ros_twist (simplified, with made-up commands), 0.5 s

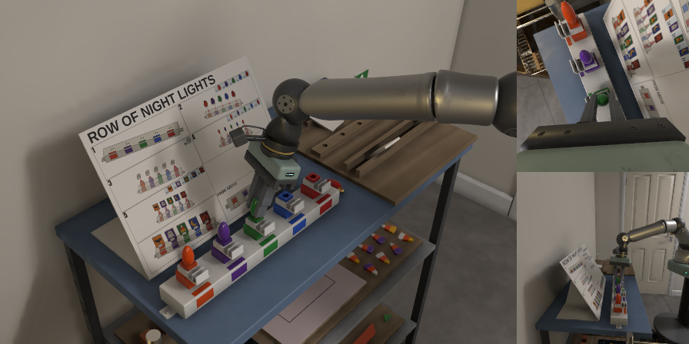R 761 194 964, 24 25 -94, 73 -68 0, 20. Base. Camera 493 1015 1703, 24 -76 -61, -95 -30 0

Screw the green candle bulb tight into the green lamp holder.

twist: {linear: {x: 0.001, y: -0.001, z: -0.003}, angular: {x: 0.00, y: 0.01, z: -1.50}}
gripper: {position: 0.015}
cmd_vel: {linear: {x: 0.000, y: 0.000}, angular: {z: 0.000}}
